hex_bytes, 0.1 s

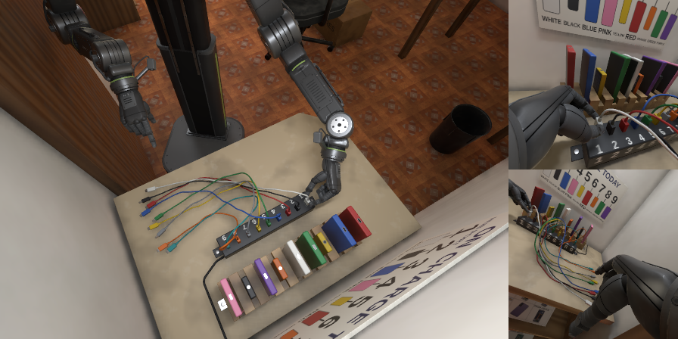R -265 617 401, 21 96 -21, 25 -26 -93, 60, tips 13 -11 103, 13 88 104, 5 36 63, -9 33 56, -18 33 50. L 154 684 239, -65 64 -41, -51 2 86, 4, tips 13 -28 104, 13 -52 106, 6 -37 56, -8 -35 49, -18 -35 45. Base. Camera 759, 1 90 43, 100 -1 0

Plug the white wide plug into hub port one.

8008008008008008004058008008008008008008008008008008008008008008007F180280680C80F7FDFFF800800800800800800800800800800800800800800800800800800
